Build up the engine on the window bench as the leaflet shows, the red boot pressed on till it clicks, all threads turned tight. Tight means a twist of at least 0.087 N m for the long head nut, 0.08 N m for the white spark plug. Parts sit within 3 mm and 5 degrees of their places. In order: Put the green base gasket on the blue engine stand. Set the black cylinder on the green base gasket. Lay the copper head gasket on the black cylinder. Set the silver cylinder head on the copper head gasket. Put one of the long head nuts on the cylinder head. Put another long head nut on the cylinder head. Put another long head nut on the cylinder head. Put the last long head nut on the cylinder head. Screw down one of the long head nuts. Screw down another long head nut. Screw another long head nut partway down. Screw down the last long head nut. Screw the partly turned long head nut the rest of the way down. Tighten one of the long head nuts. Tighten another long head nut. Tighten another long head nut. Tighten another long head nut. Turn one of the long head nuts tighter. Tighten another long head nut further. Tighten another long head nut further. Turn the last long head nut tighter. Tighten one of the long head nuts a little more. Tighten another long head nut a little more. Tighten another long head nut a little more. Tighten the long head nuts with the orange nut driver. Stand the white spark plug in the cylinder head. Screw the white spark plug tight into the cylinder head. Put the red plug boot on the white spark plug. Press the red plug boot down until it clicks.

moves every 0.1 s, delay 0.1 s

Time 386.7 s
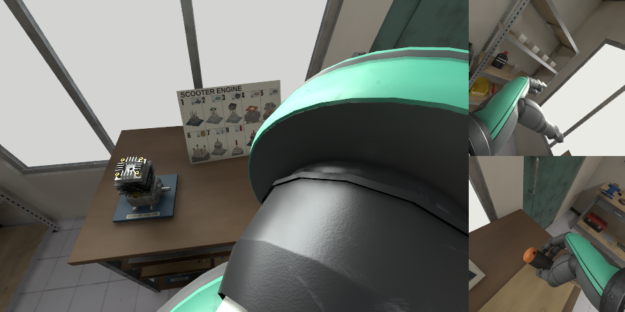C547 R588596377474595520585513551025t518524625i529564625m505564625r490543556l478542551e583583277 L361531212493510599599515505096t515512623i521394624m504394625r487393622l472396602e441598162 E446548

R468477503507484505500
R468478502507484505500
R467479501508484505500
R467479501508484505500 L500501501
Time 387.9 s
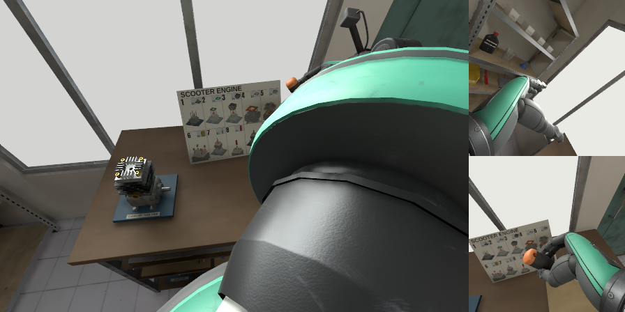C547 R542571377434574508525512596025t515525624i529563625m508565625r490543556l478542551e578588285 L360543227508513599599506491096t515512623i521394624m504394625r487393622l472396602e441599165 E446548

R459489495500485511500t509550472i491473487 L498525533497508495500
R460490494500485511500 L498524533497508495500
R460491493500485511500 L498524532498508496500
R459491494499485511500 L498525532498508496500
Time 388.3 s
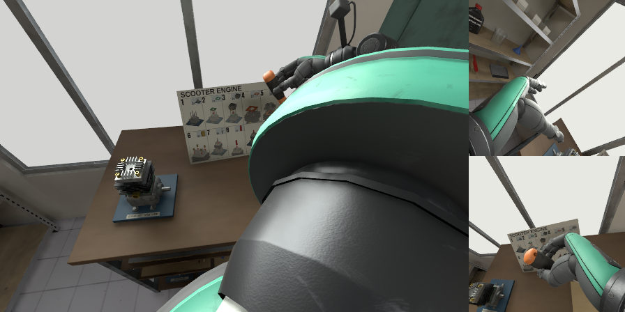C547 R524566374422562492501514599025t516525624i525564625m508565625r490543556l478542551e574590291 L360554242522515596598498478096t515512623i521394624m504394625r487393622l472396602e438599168 E446548

R459490494499485511500 L498525533497508495500
R459490494500485511500 L498524533497508495500
R458491493500485511500 L498524533498508495500
R458492493500485511500 L498525533498508495500
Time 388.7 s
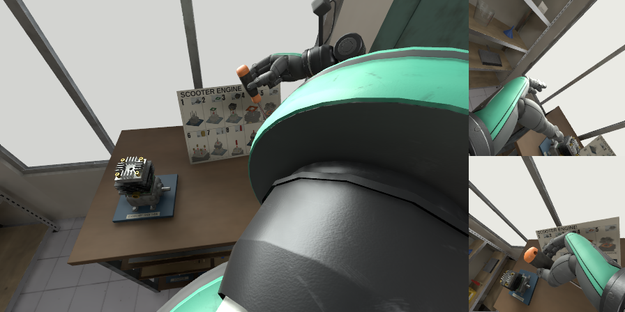C547 R506561370417549473476513596025t518525624i524565625m507565625r490543556l478542551e570592298 L360565256535517592594491466096t515512623i521394624m504394625r487393622l472396602e433598173 E446548

R458493493500485512500 L500525533497508495500
R458493492500485512500 L502524533497508496500
R458494491500485511500 L504524533497509496500
R458495490500485510500 L506523533498509495500
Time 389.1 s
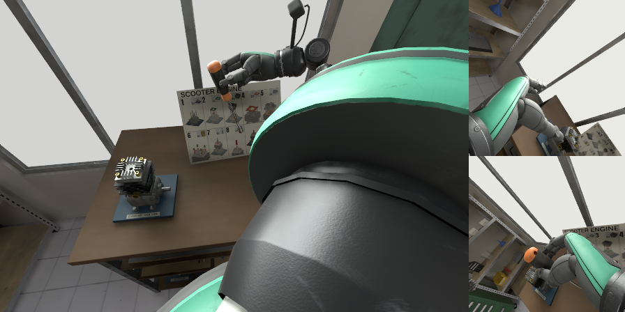C547 R487558366418534453453508588025t518525624i524565625m507565625r490543556l478542551e563594305 L360576270548517586588483455096t515512623i521394624m504394625r487393622l472396602e428597180 E446548

R454495489497485509500t505550473m498478489 L508522532498507495500
R450495487495486507500 L511522532498506496500
R448497485495486505500 L513522532498505497500
R447498484494485505500 L515520532498505498500
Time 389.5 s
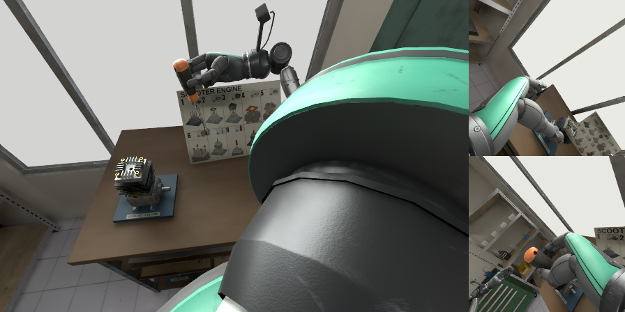C547 R468555360428521434433503574025t517525624i524565625m507565625r490543556l478542551e554594313 L364586284559515579580475445096t515512623i521394624m504394625r487393622l472396602e425596189 E446548

R447499483494485504500 L517520531498505498500
R447500482494485504500 L519519530499504497500
R447500481494485505500 L521518530499504497500e501499512
R447501480494486505500 L522517529498505498500e497497509
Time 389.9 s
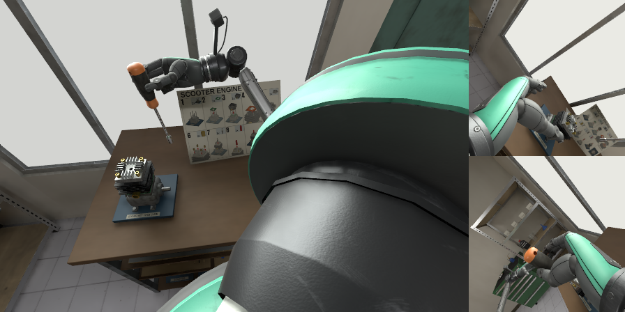C547 R446554351444511418418504557025t517525624i524565625m507565625r490543556l478542551e540593322 L371595298565514574574471440096t515512623i521394624m504394625r487393622l472396602e426595197 E446548

R447501480494486504500 L521518529498505498500e495495509
R447501480495486504500 L521517529499504497500e493494509
R451503482495487504500 L519516525499503497500e494493508
R459506484495488503500 L516513521499503498500e495494509
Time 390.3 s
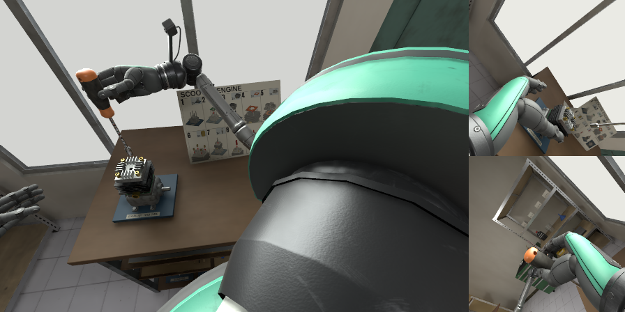C547 R424554343463500407407502537025t517525624i524565625m507565625r490543556l478542551e520590326 L381603311571513569569467435096t515512623i521394624m504394625r487393622l472396602e424593202 E446548

R476510490497493502500 L512509515499503499500e496495508
R492514495 L509506509e497497505
R500510499t505550473i496472487 L505502504e498498501
L502500501500500500500
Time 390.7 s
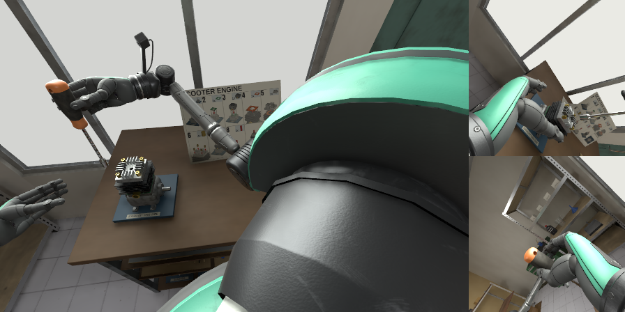C547 R413558338475494403403500525025t517525624i524565625m507565625r490543556l478542551e509588325 L386608318574512566565465433096t515512623i521394624m504394625r487393622l472396602e422591205 E446548

hold
hold
hold
R500500499t504549473i500472488m499479490
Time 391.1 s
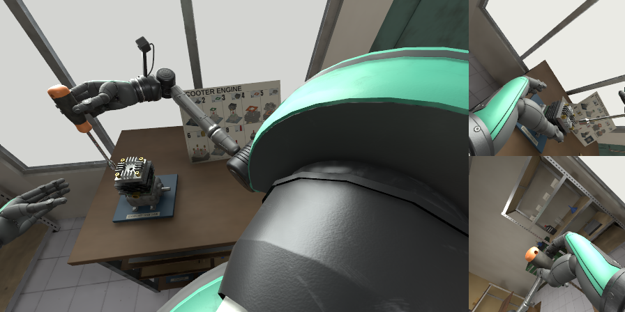C547 R413559338474494404403500526025t517525624i519565625m506564625r490543556l478542551e509588324 L386608318574512566565465433096t515512623i521394624m504394625r487393622l472396602e422591205 E446548

Re505498505 L501499500
R500499500501500500500e513493513
R500498501e518489519
Rm498476488e519486520
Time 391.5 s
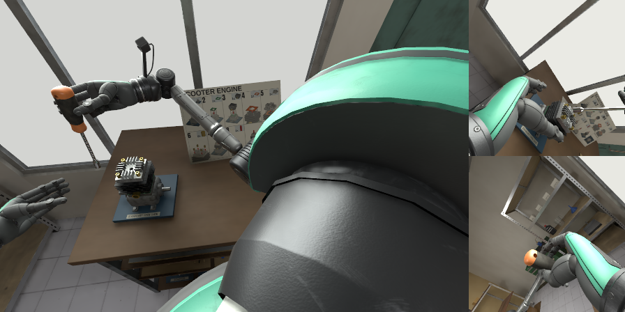C547 R413560338474495404403500526024t511525624i528563625m507566626r490543556l478542551e512587327 L387608318574512566565465433096t515512623i521394624m504394625r487393622l472396602e422591205 E446548

Re519485519
R500499499t513549474i491475488e517483518
R500499499e513485514
Rt514550473m500475487e506491507
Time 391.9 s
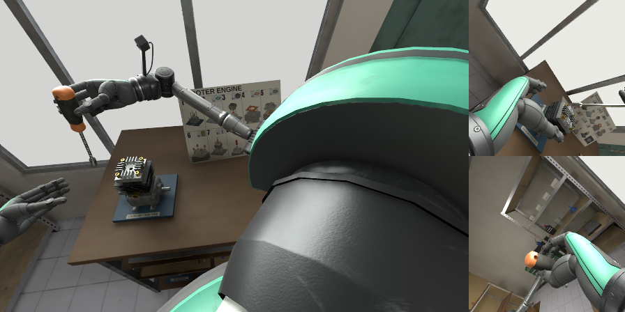C547 R413559338474495404403501526024t509525624i528562625m505566626r490543556l478542551e520580335 L387608318574512566565465433096t515512623i521394624m504394625r487393622l472396602e422591205 E446548

hold
hold
Rt513550473i492473487m495478490
hold
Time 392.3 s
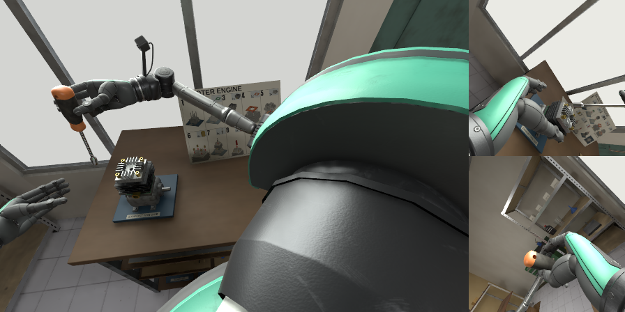C547 R413560338474495404403501526024t512525624i528562625m511566625r490543556l478542551e521578337 L387608318574512566565465433096t515512623i521394624m504394625r487393622l472396602e422591205 E446548

R500502499501498501500
R499506499502495503500t512550473m500477489
R498509499504494505500
R498510499504493505500
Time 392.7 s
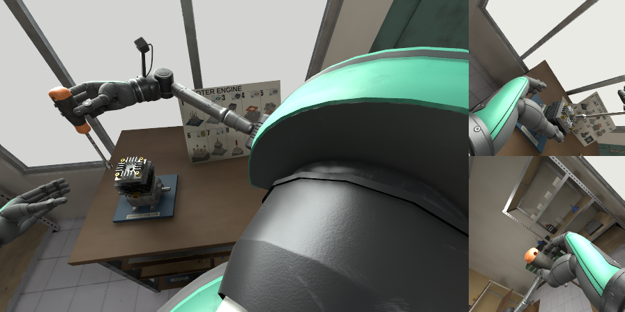C547 R413561338477496403403498523025t517524624i525564625m506564625r490543556l478542551e519578337 L387608318574512566565465433096t515512623i521394624m504394625r487393622l472396602e422591205 E446548

R498510499503494504500m494482491
R499508499502497502500
R500507499501499501500
R501507499m498481491
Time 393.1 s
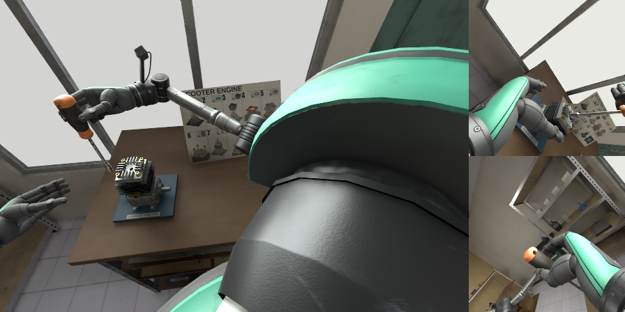C547 R413565338485499401401492515025t519524624i525564625m507564625r490543556l478542551e513578336 L387608318574512566565465433096t515512623i521394624m504394625r487393622l472396602e422591205 E446548

R501506500
R500503500
Rt505551472
hold
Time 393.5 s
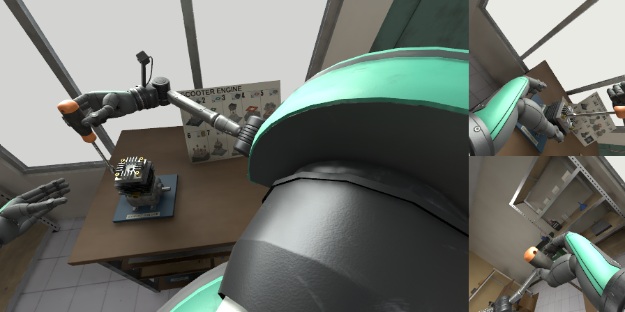C547 R413568337486499401401491514025t519524624i525564625m508563625r490543556l478542551e513578335 L387608318574512566565465433096t515512623i521394624m504394625r487393622l472396602e422591205 E446548

hold
R501500500501500499500t504546478i495474489m498484493
R501501500t503543481i495476490m498486494
R501501500501500499500t503540483i496478491m498487495
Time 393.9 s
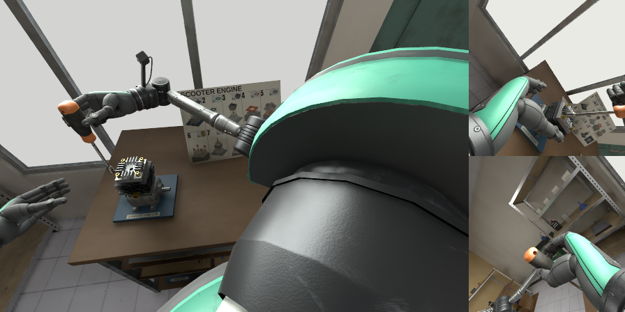C547 R413568337486500401401492514025t518524624i525564625m507564625r490543556l478542551e513578335 L387608318574512566565465433096t515512623i521394624m504394625r487393622l472396602e422591205 E446548

R500501500t503538485i497479492m499488495
R500500500500500499500t503536485i498480492
R500500500t503535486m500488495
Rt503534487i498480493m500489495
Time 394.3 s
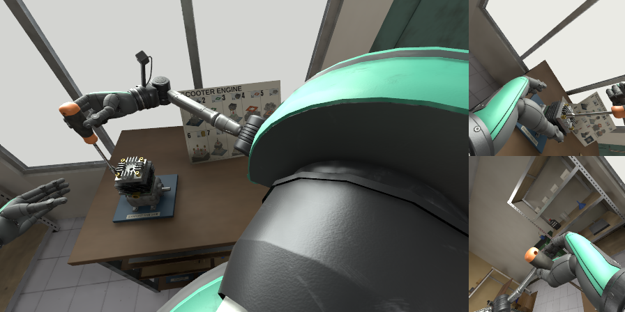C547 R413569338486501401401493514025t517524624i522565625m506564625r490543556l478542551e513578335 L387608318574512566565465433096t515512623i521394624m504394625r487393622l472396602e422591205 E446548

Rt502533488i499480493
Ri499481493
Rm500489496
Rt502533488
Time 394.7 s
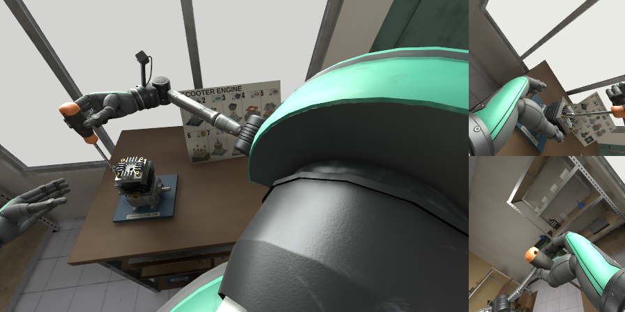C547 R413569338486501401401493514026t517524624i523566625m506565625r490543556l478542551e513578335 L387608318574512566565465433096t515512623i521394624m504394625r487393622l472396602e422591205 E446548

R501500499
R501501499
R501502499
R501502499
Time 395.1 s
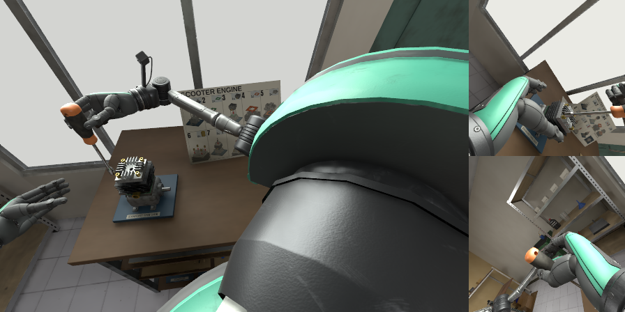C547 R413569338486501401401493514026t515524624i523565625m507565625r490543556l478542551e513578335 L387608318574512566565465433096t515512623i521394624m504394625r487393622l472396602e422591205 E446548

hold
R500500500
hold
hold
R500497500500500499500t503532489
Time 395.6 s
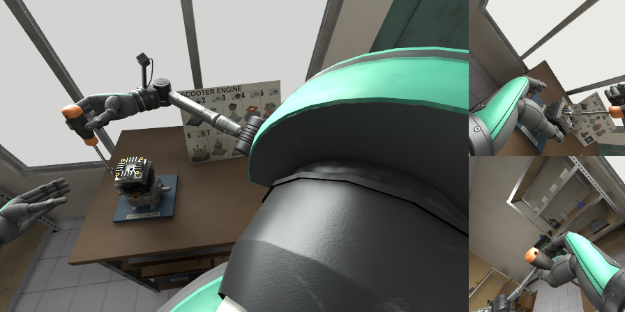C547 R413570337486501401401493514026t515524624i523565625m507565625r490543556l478542551e513578335 L387608318574512566565465433096t515512623i521394624m504394625r487393622l472396602e422591205 E446548

R500496500500500498500
R500497500500500498500
R500498500500499497500
R501500500501499497500
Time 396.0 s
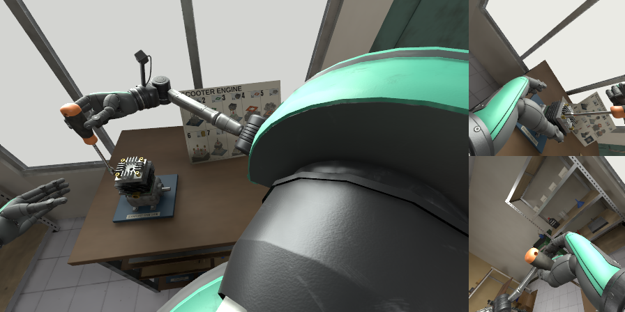C547 R413569337486501401401496514026t515524624i523565625m507565625r490543556l478542551e514578336 L387608318574512566565465433096t515512623i521394624m504394625r487393622l472396602e422591205 E446548

R501501500501500498500
hold
R500500500
hold
hold
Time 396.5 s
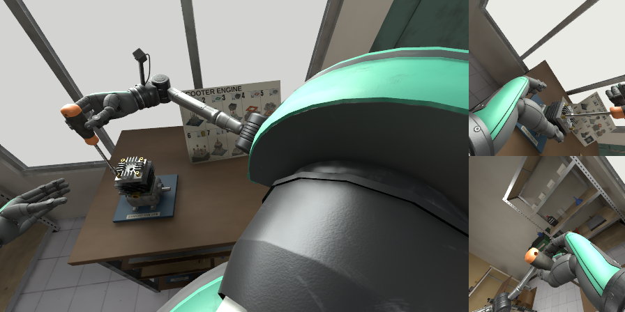C547 R413569338486502401401498514026t515524624i523565625m507565625r490543556l478542551e514577336 L387608318574512566565465433096t515512623i521394624m504394625r487393622l472396602e422591205 E446548

R501499500
R502500500
R502501500
R502501500
hold
